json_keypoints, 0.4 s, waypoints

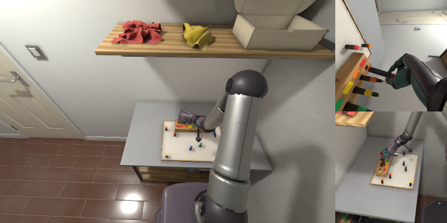R 591 69 166, 78 1 -63, 8 99 11, 5, tips 16 32 124, 16 58 126, 7 44 66, -10 42 58, -22 41 53. Base. Camera 20 156 867, 65 2 -76, 3 -100 0
{"arm": {"points": [497.0, 68.2, 240.7, 589.6, 57.0, 164.2, 591.5, 81.4, 167.0], "thumb": [15.8, 31.7, 124.2], "index": [16.3, 58.3, 125.8], "middle": [6.7, 44.2, 65.5], "ring": [-10.2, 42.0, 58.0], "little": [-21.8, 41.2, 53.0]}, "base": [0.0, 0.0, 0.000]}

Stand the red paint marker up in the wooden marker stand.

{"arm": {"points": [501.6, 88.9, 206.3, 606.0, 81.1, 146.7, 605.6, 101.1, 146.8], "thumb": [15.8, 36.7, 123.3], "index": [16.2, 52.8, 123.8], "middle": [6.7, 44.4, 66.4], "ring": [-10.4, 42.1, 58.3], "little": [-21.4, 41.3, 53.4]}, "base": [-0.1, 0.0, 0.000]}
